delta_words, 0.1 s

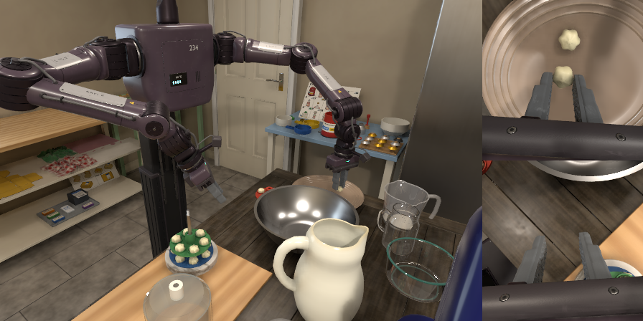R -61 464 754, 51 85 13, 24 0 -97, 35. L 353 560 974, 0 100 0, -89 0 -45, 22. Base. Camera 618, 0 43 90, 100 0 0

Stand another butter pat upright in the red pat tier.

R away 1 L left 48 up 3 away 12 cw 5 close 1 B500500500
